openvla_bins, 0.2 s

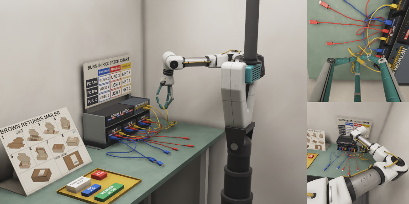R 66 29 2341, -9 93 37, -62 -34 71, 9, tips 0 -10 199, 13 5 201, -8 3 200. Base. Camera 781, 0 -97 -25

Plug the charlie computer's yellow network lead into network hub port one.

97 132 127 129 72 116 8 128 128 128 128 128 128 128 128 128 128 128 128
